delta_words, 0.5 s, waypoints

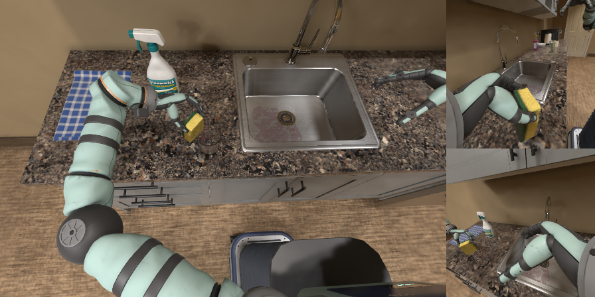R 343 309 258, -78 62 -8, -8 2 100, 81, tips 13 -10 103, 18 89 104, 3 90 105. L -63 482 310, 53 77 -35, -63 8 -77, 45, tips 13 -9 105, 18 -67 105, 3 -66 106. Camera 673, 4 90 43, 100 -4 0

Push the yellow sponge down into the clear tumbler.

R right 0 tipaway 0 L right 38 down 2 away 15 tipnear 12 ccw 5 tipright 8 close 15t500495500i500502500m500504499
